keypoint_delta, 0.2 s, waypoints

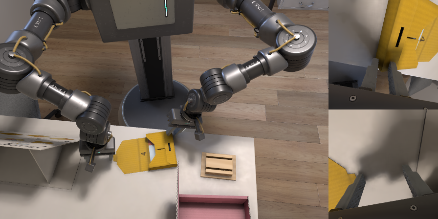R -281 881 335, -20 98 -3, -97 -21 -13, 70. L -16 868 424, -45 89 -7, -88 -46 -12, 19. Base. Camera 905, -5 86 51, 100 5 0

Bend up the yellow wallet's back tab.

R505505500500499500500499500 L500504500505504501497499500 B500500500
